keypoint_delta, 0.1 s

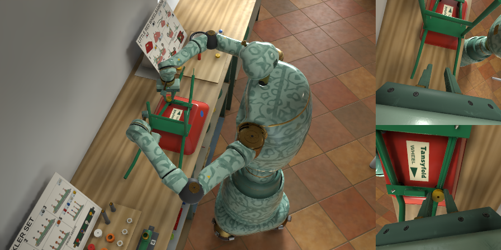R -93 1436 1228, 0 100 0, -100 0 -1, 27. L -152 1305 878, 13 91 40, 95 0 -31, 30. Base. Camera 2391, 0 80 59, 100 0 0

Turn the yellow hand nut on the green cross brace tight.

R500501499471499489529499510 L500500500 B500500500
